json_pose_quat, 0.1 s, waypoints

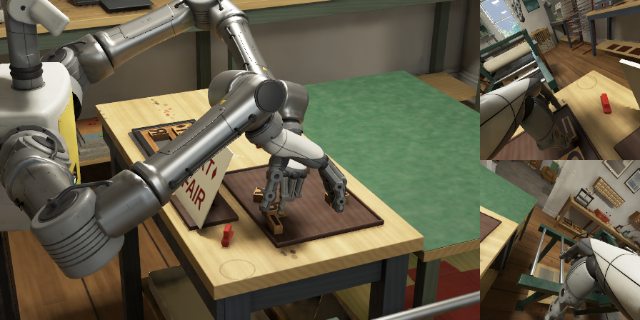R 560 -388 267, 0 0 -100, 100 0 0, 104, tips 9 -10 133, 25 112 135, 7 113 135, -11 113 131. L 567 -41 73, -21 -4 -98, -18 98 0, 35, tips 13 -15 134, 16 -85 135, 7 -47 80, -11 -43 71. Base. Camera 355 -1580 928, 8 90 -44, 100 -9 0
{"right": {"position": [0.560, -0.388, 0.267], "rotation": [0.001, -0.707, -0.707, 0.001], "gripper": 0.104, "thumb": [0.009, -0.010, 0.133], "index": [0.025, 0.112, 0.135], "middle": [0.007, 0.113, 0.135], "ring": [-0.011, 0.113, 0.131]}, "left": {"position": [0.567, -0.041, 0.073], "rotation": [0.106, 0.091, -0.990, 0.008], "gripper": 0.035, "thumb": [0.013, -0.015, 0.134], "index": [0.016, -0.085, 0.135], "middle": [0.007, -0.047, 0.080], "ring": [-0.011, -0.043, 0.071]}, "base": [0.000, 0.000, 0.000]}

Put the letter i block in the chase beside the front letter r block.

{"right": {"rotation": [0.000, -0.707, -0.707, 0.001]}, "left": {"position": [0.567, -0.041, 0.063], "rotation": [0.105, 0.094, -0.990, 0.007], "thumb": [0.013, -0.016, 0.134], "ring": [-0.011, -0.044, 0.070]}}
